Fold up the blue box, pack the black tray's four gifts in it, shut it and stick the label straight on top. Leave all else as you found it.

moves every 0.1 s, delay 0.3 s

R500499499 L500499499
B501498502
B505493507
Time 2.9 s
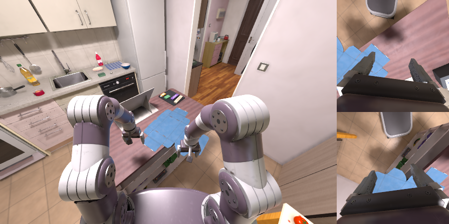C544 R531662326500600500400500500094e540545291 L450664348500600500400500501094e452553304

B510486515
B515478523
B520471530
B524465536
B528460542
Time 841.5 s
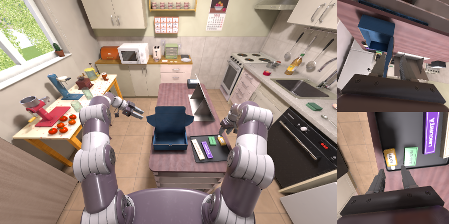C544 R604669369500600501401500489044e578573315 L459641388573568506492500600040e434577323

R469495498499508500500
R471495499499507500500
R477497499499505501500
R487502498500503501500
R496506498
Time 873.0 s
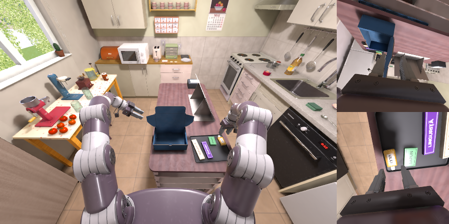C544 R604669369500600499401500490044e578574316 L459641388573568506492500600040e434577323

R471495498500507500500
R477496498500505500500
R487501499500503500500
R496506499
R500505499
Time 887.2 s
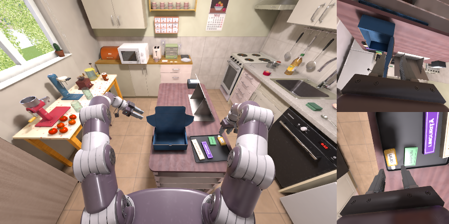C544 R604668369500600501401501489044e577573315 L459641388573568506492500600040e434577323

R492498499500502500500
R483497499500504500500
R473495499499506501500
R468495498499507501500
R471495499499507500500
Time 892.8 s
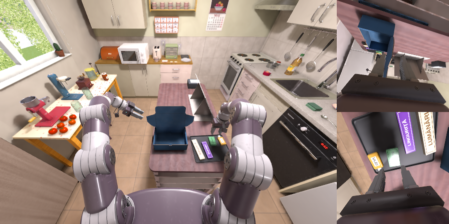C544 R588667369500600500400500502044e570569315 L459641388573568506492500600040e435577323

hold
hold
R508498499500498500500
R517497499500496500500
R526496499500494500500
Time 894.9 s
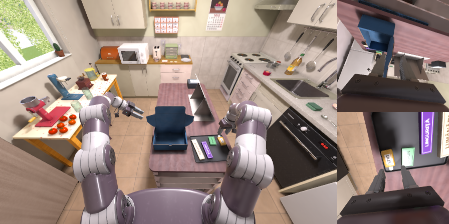C544 R601669369499600499400499492044e576573316 L459641388573568506492500600040e434577323

R487501499500503500500
R496506499
hold
R501501499
hold
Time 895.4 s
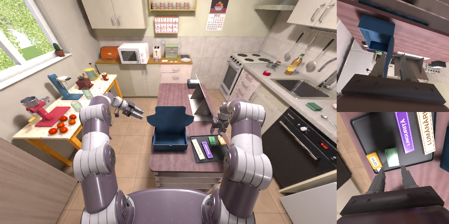C544 R588668369500600500400500503044e569569315 L459641388573568506492500600040e435577323

hold
R508498499500498500500
R517497499500496500500
R526496499500494500500
R531495498500492500500
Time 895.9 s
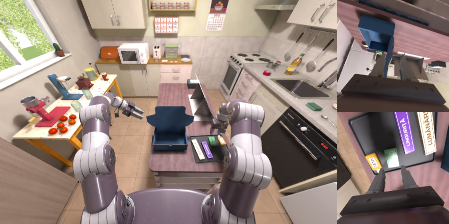C544 R588669369500600500400500503044e569570316 L459641388573568506492500600040e434577323

R530495498501493500500
R523496499501495500500
R512502499500497500500
R504505499
R500504499
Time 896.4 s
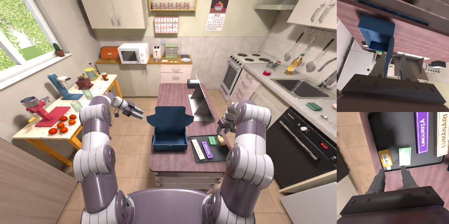C544 R601667369500600500400500492044e576572315 L459641388573568506492500600040e434577323

hold
hold
hold
R492498499500502500500
R482497499500504500500
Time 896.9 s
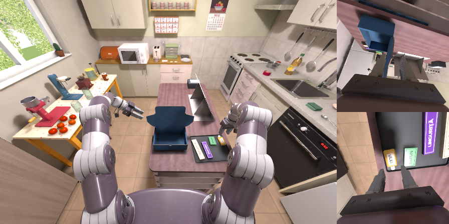C544 R604669369499600500401499489044e578574316 L459641388573568506492500600040e434577323

R473496499500506499500
R469495499500507500500
R470496499500507500500
R477497499500506500500
R488501499
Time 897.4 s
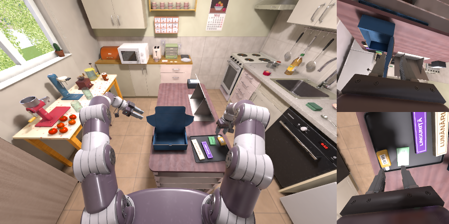C544 R596668369500600500400500496044e574572316 L459641388573568506492500600040e434577323

R496506499500501501500
R500505499
hold
hold
hold
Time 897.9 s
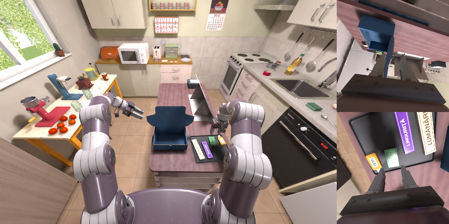C544 R588669369500600500400500503044e569570316 L459641388573568506492500600040e434577323

R508498499500498500500
R517497499500496500500
R526496499500494500500
R530495498500492500500
R529495498500493500500
R523496499500495500500
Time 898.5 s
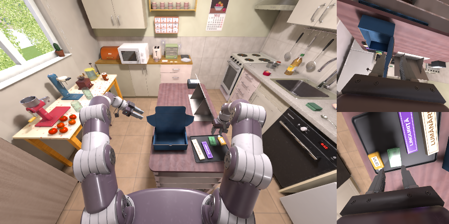C544 R592668369500600500400500500044e571571316 L459641388573568506492500600040e435577323

R512502499500497499500
R503505499
R499504499
R499501499
hold
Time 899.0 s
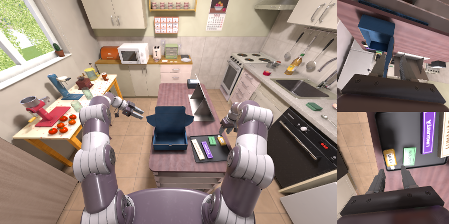C544 R604667369500600499401499489044e577573316 L459641388573568506492500600040e434577323

hold
R492498499501502500500
R483497499501504500500
R474496499500506500500
R469495499500508500500
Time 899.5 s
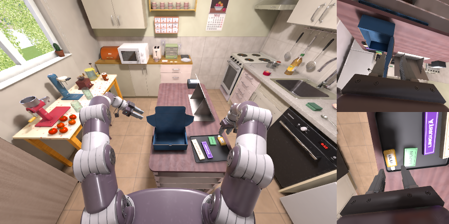C544 R604669369500600499401500490044e577574316 L459641388573568506492500600040e434577323

R471495499500507500500
R477497499500505501500
R487502499500503501500
R496506499
hold
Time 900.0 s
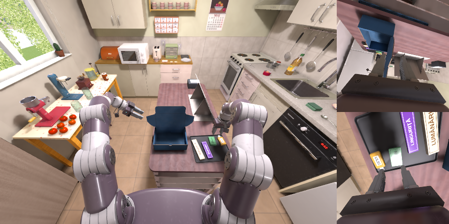C544 R590667369501600500400501501044e571570315 L459641388573568506492500600040e435577323

R501501499
hold
hold
R508498499500498500500
R517497499500496500500
R526496499500494500500
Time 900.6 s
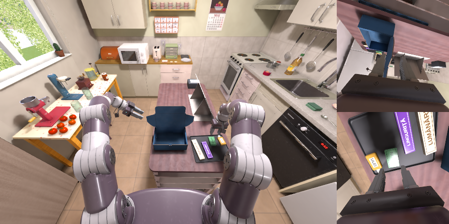C544 R588669369500600500400500503044e569570316 L459641388573568506492500600040e434577323

R531495498500492500500
R529495498500493500500
R522497499500495500500
R512502499500497499500
R504505499
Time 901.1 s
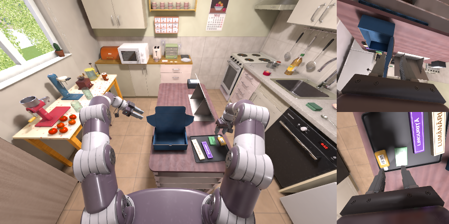C544 R598668369499600500400499494044e574572315 L459641388573568506492500600040e434577323

R500504499
R499501499
hold
hold
R492498499500502500500
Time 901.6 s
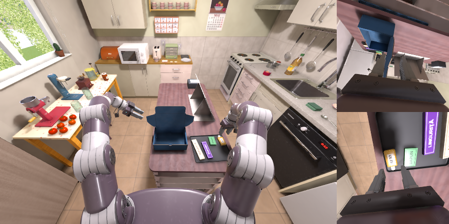C544 R604669368500600500401500489044e578574316 L459641388573568506492500600040e434577323

R482497499500504500500
R473496499500506500500
R468495499500508500500
R470495499500507500500
R477496499500505501500
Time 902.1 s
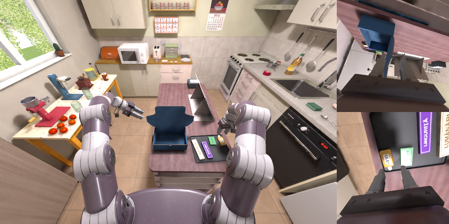C544 R599668369500600500400500493044e576573316 L459641388573568506492500600040e434577323

R488501499500503501500
R496506499
R500505499
hold
hold
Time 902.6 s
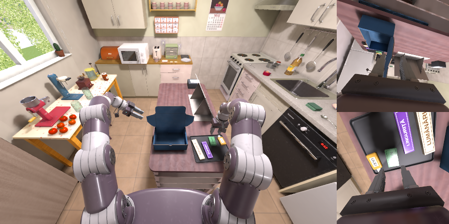C544 R588668369500600500400500503044e569569315 L459641388573568506492500600040e435577323

hold
R508498499500498500500
R517497499501496500500
R526496499501494500500
R531495499501492499500
R530496499501493499500
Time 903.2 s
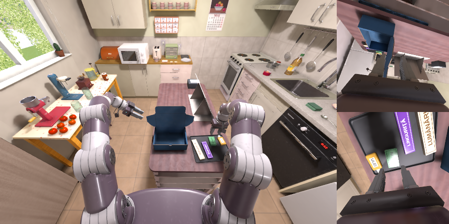C544 R589669369500600500400500502044e570570316 L459641388573568506492500600040e434577323

R523497499501495499500
R512501499501497499500
R503505499
R500504499
R500501499500500500500
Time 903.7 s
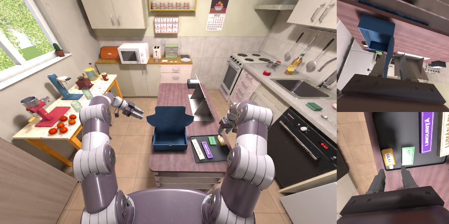C544 R603667369500600501400500490044e577572315 L459641388573568506492500600040e434577323

hold
hold
R491498499500502500500
R482497499499504500500
R473495499499506500500
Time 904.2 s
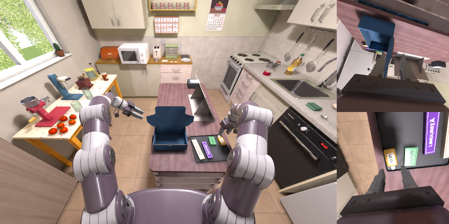C544 R604669369501600501401501489044e578573315 L459641388573568506492500600040e434577323

R468495498499508501500
R471495498500507501500
R477497498499505501500
R488502499499503501500
R496506500
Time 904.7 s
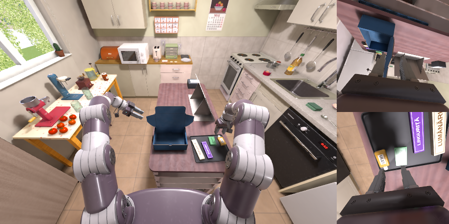C544 R594667369501600500400501498044e572570315 L459641388573568506492500600040e434577323

R500505499
hold
hold
hold
R508498499500498500500
